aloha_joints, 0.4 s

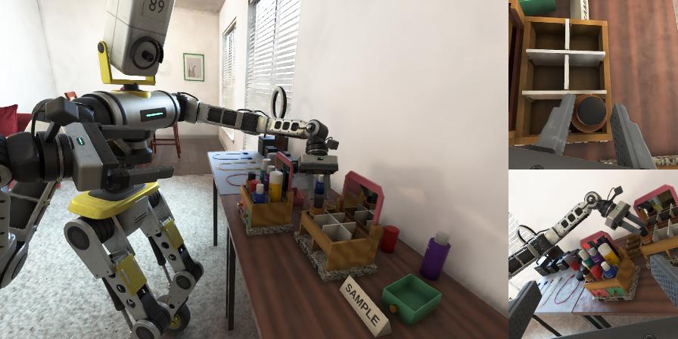R joints -4 36 51 129 -57 86 -10, 308 -278 351, 47 88 -10, 79 -47 -39, 110. L joints 79 21 -73 56 -83 68 -43, 619 56 171, 17 -55 -82, -95 -30 0, 37. Torso joints 401. Base. Camera 596 -639 473, -24 91 -33, 96 27 5
[1.378, 0.362, -1.281, 0.973, -1.440, 1.185, -0.751, 0.33, -0.071, 0.624, 0.891, 2.254, -1.001, 1.506, -0.167, 1.00, 0.401, 0.000, 0.000, 0.000]

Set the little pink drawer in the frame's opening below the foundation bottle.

[1.401, 0.574, -1.241, 1.169, -1.396, 1.267, -0.736, 0.49, -0.071, 0.625, 0.891, 2.254, -1.001, 1.506, -0.167, 1.00, 0.401, 0.000, 0.000, 0.000]
